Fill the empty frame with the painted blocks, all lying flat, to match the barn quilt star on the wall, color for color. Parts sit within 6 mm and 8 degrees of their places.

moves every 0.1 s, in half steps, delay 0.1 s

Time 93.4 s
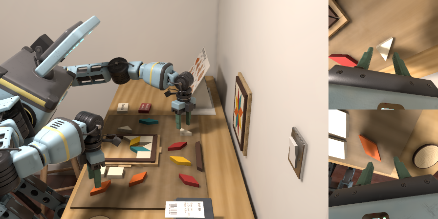C523 R442681516500600500550500413052e393633456 L523684633500600500572500569051e450626660

L500526498
L500532500
L500526502
L500514500
hold
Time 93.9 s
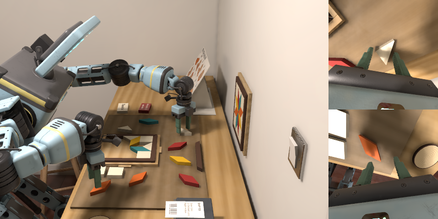C523 R442681516500600500550500413052e393633456 L523690633500600500572500569051e450629660

L500502498
hold
L500500500500500500480
hold
hold
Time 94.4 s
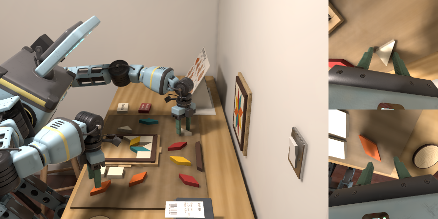C523 R442681516500600500550500413052e393633456 L523690633500600500572500569038e450629660

hold
hold
L500500500500500500492
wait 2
L500482500
L498464500500502500500
L494460494500508500500
L484468485500518500500
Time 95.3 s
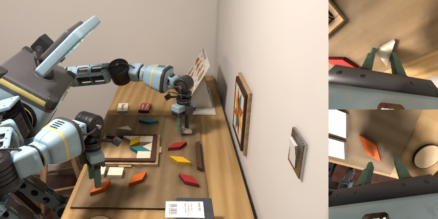C523 R442681516500600500550500413052e393633456 L522685633500600500573500568037e450626660

L471476471500534500500
L459482459500548502500
L450490452500556502500
L448494450498560500500
L448498452498560500500e492470510
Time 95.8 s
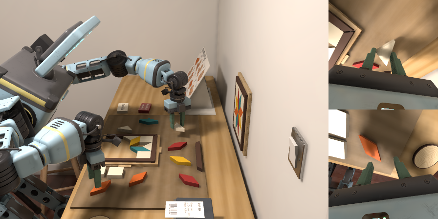C523 R442681516500600500550500413052e393633456 L512680623500600500594500534037e448617666

L448498450500558502500e492476500
L446500448500558502500
L448500450498558500500
L448500452498558500500
L448500452500558500500
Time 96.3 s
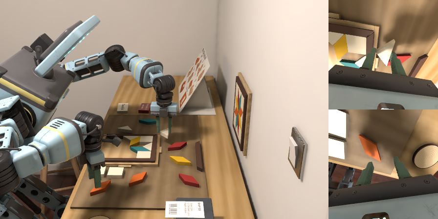C523 R442681516500600500550500413052e393633456 L498680609500600500598500479037e447612666

L448500450500560500500
L450500450500560500500
L448498450500558502500
L448500452500558502500
L448500450498558500500
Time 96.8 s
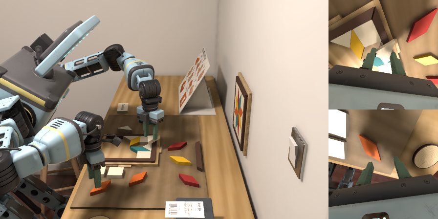C523 R442681516500600500550500413052e393633456 L484680596500600500571500430037e446611662

L450500450498558500500
L450500452500558500500
L448504450500560500500
L450506452500556500500
L453510453500554500500
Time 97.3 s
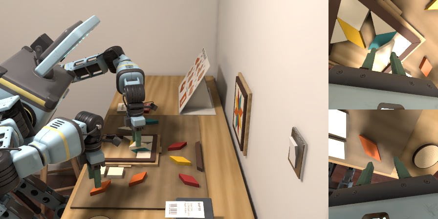C523 R442681516500600500550500413052e393633456 L470680582500600500523500403037e446613654

L465510467498540500500
L479508481498524500500e498498484
L492504492500510500500e498498492
Le500502498
hold
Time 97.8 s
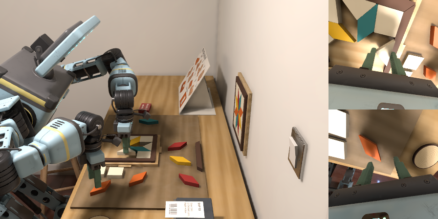C523 R442681516500600500550500413052e393633456 L463682576500600500497500400037e446613650

hold
L500500500
hold
L500504500
L500510500
L498512500
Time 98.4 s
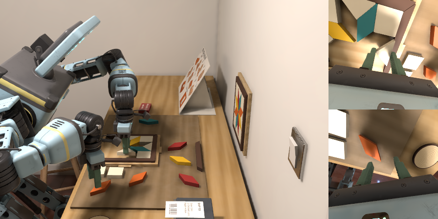C523 R442681516500600500550500413052e393633456 L463683576500600500497500400037e446614650

L500512500
L500512500
L500512498
L500510498
L500510498
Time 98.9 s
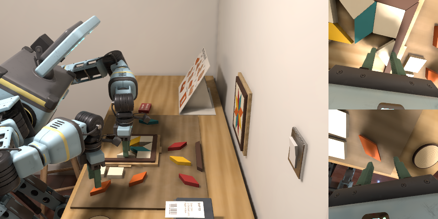C523 R442681516500600500550500413052e393633456 L463687576500600500497500400037e447616650

L500510496
hold
hold
L500500500500500500510
L500500500500500500508
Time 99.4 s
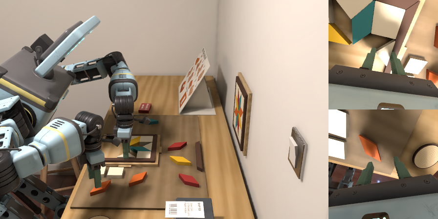C523 R442681516500600500550500413052e393633456 L463688575500600500497500400039e447616649

hold
hold
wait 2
R500510504500492500500 L500478514
R502522508500482500500 L501458534
R504522516498466500500 L502454566
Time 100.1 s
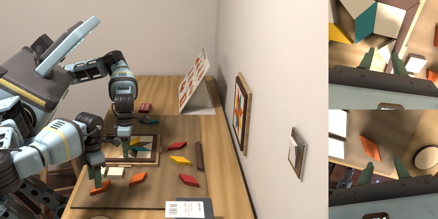C523 R442683516500600500555500417052e394634457 L463683579500600500497500400045e447614653

R505516524498452500500e522494509 L503466592
R505510528500444500500e524490509 L503480610e489476604
R507504528500442500500 L503492612e485486605
R505502526500442500500 L503498610e481494601
R505504524500446500500 L503502610e475500601
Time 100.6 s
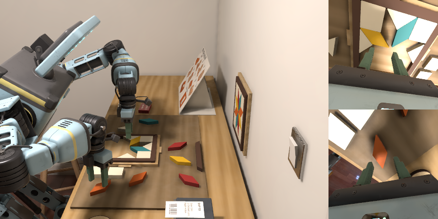C523 R444686523500600500589500454052e401632459 L464678607501600500497500400045e443609680

R505502518500460500500 L501502612e469504599
R502502512500476500500 L501500612e463506597
L503500612e457508593
R500500502500496500500 L503500612e451512592
L503500612e447514586
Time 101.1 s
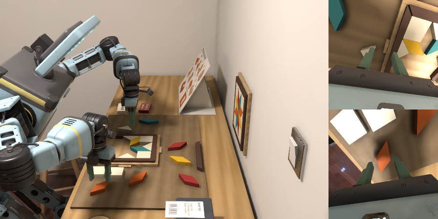C523 R444686526500600500597500474052e404631460 L465678637501600500497500400045e433611707

L503500612e444516578
L503500608500500502500e442518572
L503500600
L502500574
L501500546
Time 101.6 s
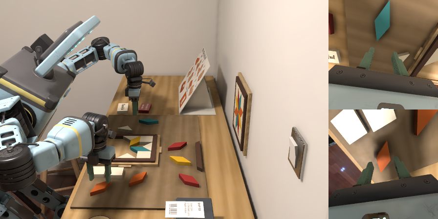C523 R444686526500600500597500474052e404631460 L466678664500600499497499400045e418616725

L501500520
hold
hold
R502516500
R502530500
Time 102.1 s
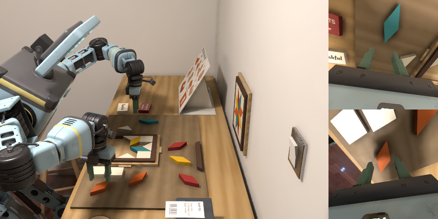C523 R445687526500600500597500474052e404632460 L467678667500600500497500400045e417616726

R500532498
R500522498
R500512500
hold
hold
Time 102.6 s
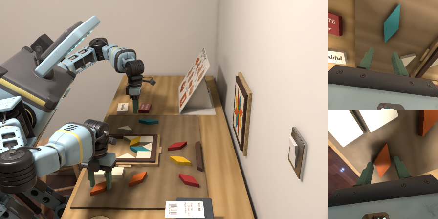C523 R445693526500600500597500474052e404634460 L467678667500600500497500400045e417616726

hold
R500500500500500500480
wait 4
R500500500500500500492
hold
hold
R500480500
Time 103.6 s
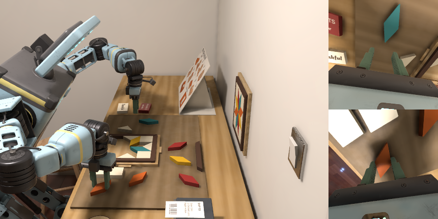C523 R445693526500600500597500474038e404634460 L467678667500600500497500400045e417616726

R500464502
R504460514500494500500
R511468530500486500500
R524474555500472500500
R532482579500460500500e582472553
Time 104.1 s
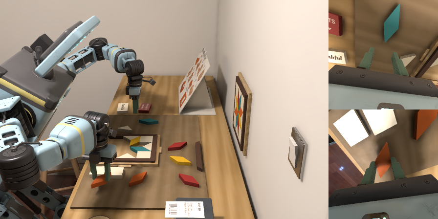C523 R446684530500600500598500481038e411630464 L466678667500600500497500400045e417616726

R537490593500454500500e588474563
R539494597500452500500e586482571
R537498597500450500500e583488581
R537500597502450498500e573494582
R539502597502452498500e565496584
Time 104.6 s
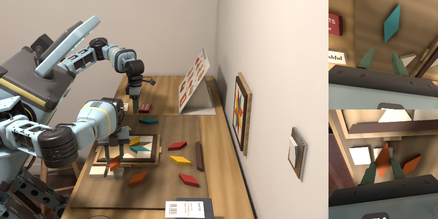C523 R456682556500600499597501526038e434625485 L467678667500600500497500400045e417616726

R539504597500450500500e561500590
R537506595500452500500e553504590
R535510589500456500500e543504585
R526512565502466498500
R515510538502480498500
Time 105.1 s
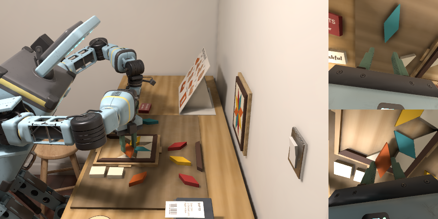C523 R466684581499600499576501565038e447626507 L467678667500600500497500400045e417616726

R508504516
R504500506500498500500 L500500500
R500500500
hold
hold
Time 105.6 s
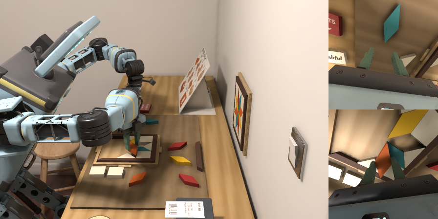C523 R468685584500600500572500569038e448626509 L467678667500600500497500400045e417616726

hold
R500502500
R498506500500498500500
R498510500
R498512500
R500512500
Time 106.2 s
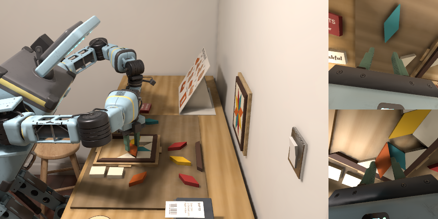C523 R467687584500600500572500570038e448627509 L467678667500600500497500400045e417616726

R502512498
R502510498
R502510496
R502508498
R502504498
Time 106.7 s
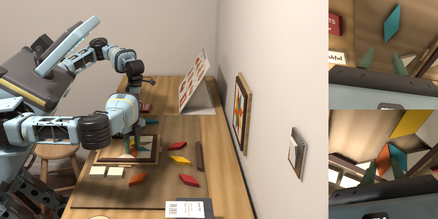C523 R468690583500600500572500570038e448629509 L467678667500600500497500400045e417616726

hold
hold
R500500500500500500510
R500500500500500500508
hold
hold
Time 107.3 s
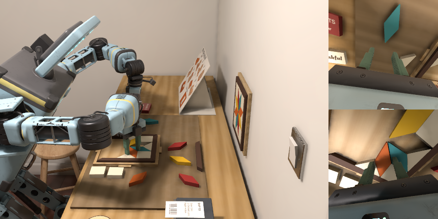C523 R468690583500600500572500570046e448629509 L467678667500600500497500400045e417616726

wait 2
R510486492500498500506
R523472479500494500500
R547470461500490500500
R564476446500488500500
R574486438500484500500e489498474
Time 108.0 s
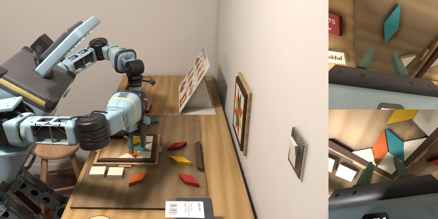C523 R477684576500600500567500574052e446628505 L467678667500600500497500400045e417616726

R576496436500484500500e491500480
R578500434500484500500e494500486
R576500434500484498500
R576500436500482498500
R576500436500482500500
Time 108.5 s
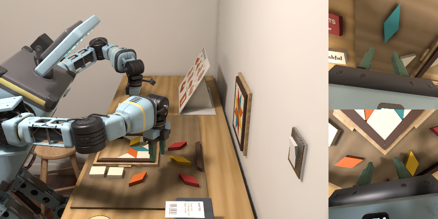C523 R498684558500600500554500584052e445629501 L467678667500600500497500400045e417616726

R576500436500484500500
R578504436500484498500
R576508436498484498500
R570510442498484498500
R551510458500488498500
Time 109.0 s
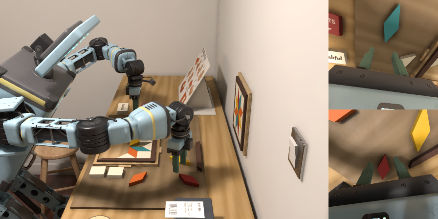C523 R518685540499600500541500591052e448632509 L467678667500600500497500400045e417616726

R531508475500492498500
R516504488
hold
hold
hold
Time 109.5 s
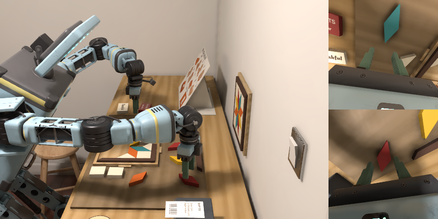C523 R523686537500600500538500593052e449633512 L467678667500600500497500400045e417616726

R502516502
R504530504
R502532504
R502524502
R500512500
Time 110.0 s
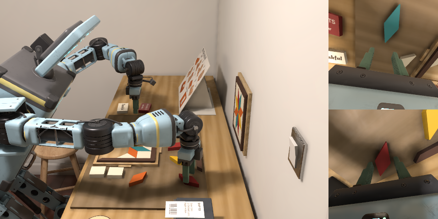C523 R523692537500600500538500592052e450636513 L467678667500600500497500400045e417616726

hold
hold
hold
R500500500500500500480
hold
hold
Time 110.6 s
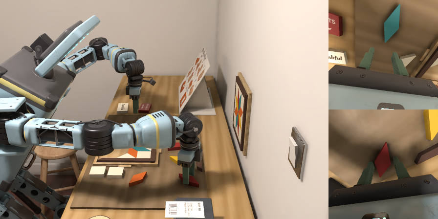C523 R523693538500600500538500592038e450636513 L467678667500600500497500400045e417616726

hold
hold
R500500500500500500492
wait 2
R500482500e502486502
R498464502500498500500e502474502
R490458512500494500500
R479466527500486500500
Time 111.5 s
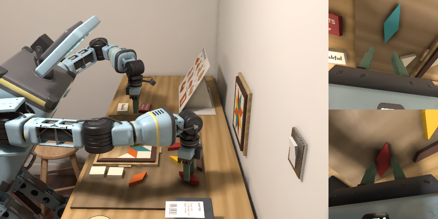C523 R523688538500600500537500593038e449632512 L467678667500600500497500400045e417616726

R462474549500474500500
R444480574500462500500
R435488584500456502500
R433494588500454502500e498492498
R433498590500452500500e502490508
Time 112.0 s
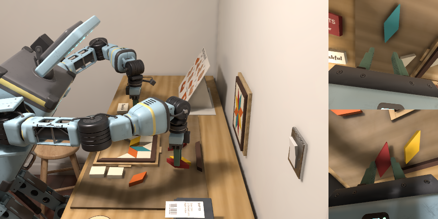C523 R510682555500600500507500600038e448629508 L467678667500600500497500400045e417616726

R433500590500452500500e507494518
R433502590500452502500e507496524
R433502590500454502500
R433500590500454500500
R433504590500454500500
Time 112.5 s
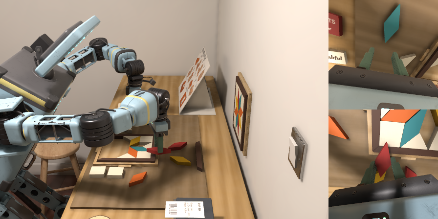C523 R491682580500600500463500593038e450628515 L467678667500600500497500400045e417616726

R435508586500454500500e512500550
R438512580500458502500e510502550
R456510559500468502500e505502536
R471508539502480500500
R487506516502492500500
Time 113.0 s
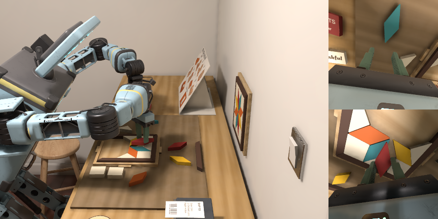C523 R476684599500600500432500573038e452629526 L467678667500600500497500400045e417616726

R496504504
hold
hold
hold
R500504498
R500508498
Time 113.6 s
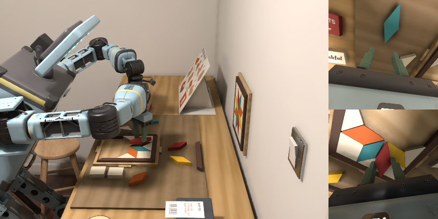C523 R475685601500600500431500572038e452629527 L467678667500600500497500400045e417616726

R500512500
R500512500
R500512500
R500512500
R500512500
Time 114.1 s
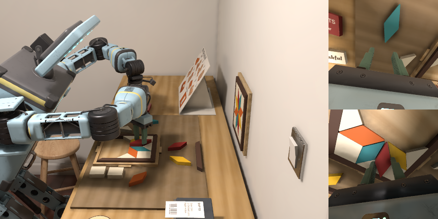C523 R475688601500600500431500572038e452631526 L467678667500600500497500400045e417616726

R500510500
R500506500
R500502500
hold
hold
R500500500500498500510
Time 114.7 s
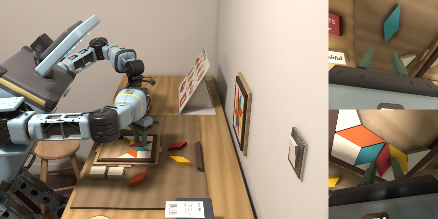C523 R475690601500600500431500572038e452632526 L467678667500600500497500400045e417616726

R500500500500498500508
hold
hold
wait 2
R500474500
R500452500
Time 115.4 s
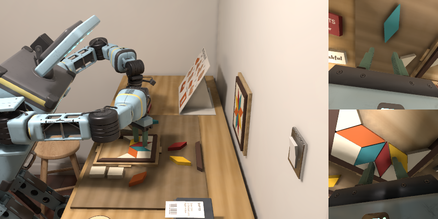C523 R475688601500600500430500572046e452631526 L467678667500600500497500400045e417616726

R500452500
R498470500500498500500
R500484500
R500496500
hold
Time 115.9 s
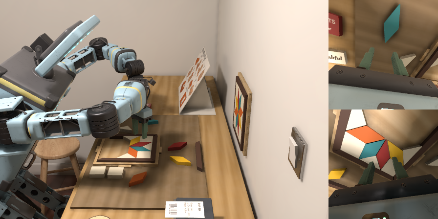C523 R475681601500600500430500571046e452628526 L467678667500600500497500400045e417616726

hold
B504501503
B516502511
B529504519
B533505521
B526505516
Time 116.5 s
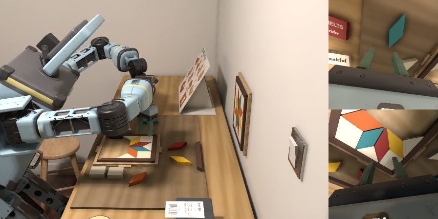C523 R485681608500600500426500568046e465628533 L474679674500600500502500400045e421616731

hold
hold
hold
hold
hold
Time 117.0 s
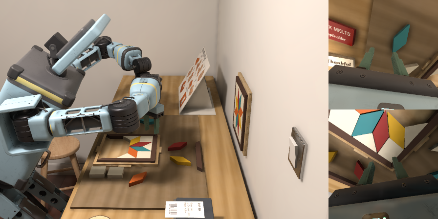C523 R487681610500600500426500567046e469628535 L475678676500600500503500400045e422616732

hold
hold
hold
hold
R506508496500508500486
